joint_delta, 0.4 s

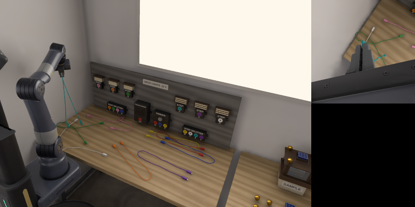R joints -25 -2 73 12 81 -24, 391 208 450, 33 38 -86, 77 -64 1, 2. Torso joints 425. Base. Camera -563 -925 1037, 78 38 -49, 46 -89 4

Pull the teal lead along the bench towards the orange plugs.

R500500500500500500498
